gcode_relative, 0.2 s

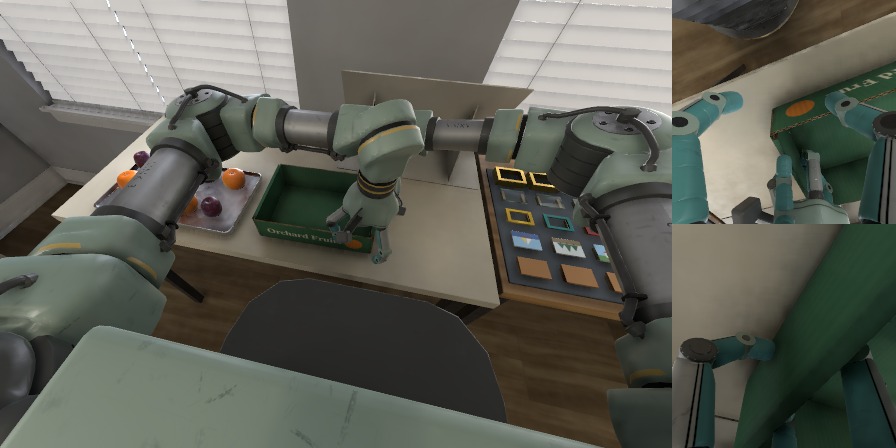R 515 7 17, 0 7 -100, -1 100 7, 4, tips 0 -17 134, 6 4 131, -5 4 131. L 382 18 95, 0 4 -100, -15 99 4, 87, tips 0 52 147, 45 -25 147, -44 -26 146. Base. Head 12 54. Camera 98 15 525, 57 12 -81, 20 -98 0

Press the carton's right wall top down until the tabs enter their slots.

T1 G91 G1 X-0.3 Y0.0 Z0.3 A0.0 B0.0 C0.0 S0.0
T1 M100 (thumb) 0.0 -1.0 0.9
T1 M100 (index) 0.5 0.5 1.0
T1 M100 (middle) -1.0 0.5 1.0
T2 G91 G1 X-2.4 Y2.2 Z-11.4 A0.0 B0.0 C0.0 S87.9
